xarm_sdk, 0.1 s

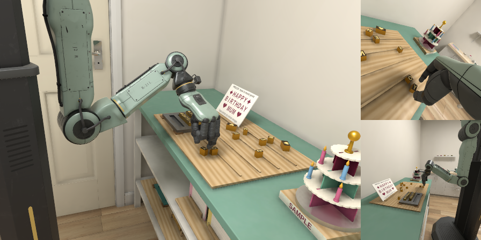R 385 -194 60, 0 -4 -100, -3 -100 4, 17, tips 19 31 148, 20 82 150, 8 52 90, -13 48 80. Base. Camera -246 -674 452, 68 63 -38, 70 -71 6
arm.set_servo_cartesian([385.5, -193.6, 60.3, 177.9, -0.1, -1.9])
arm.set_gripper_position(128)
arm.move_thumb(19.3, 30.7, 148.4)
arm.move_index(20.3, 81.9, 150.1)
arm.move_middle(7.5, 52.3, 89.8)
arm.move_ring(-13.3, 48.5, 79.6)
base.move(0.0, 0.0, 0.0)

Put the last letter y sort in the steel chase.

arm.set_servo_cartesian([387.3, -194.3, 55.2, 177.9, 0.0, -1.9])
arm.set_gripper_position(120)
arm.move_thumb(19.3, 31.7, 148.4)
arm.move_index(20.3, 79.9, 150.1)
arm.move_middle(7.4, 52.5, 90.1)
arm.move_ring(-13.3, 48.5, 78.9)
base.move(0.1, 0.0, 0.0)
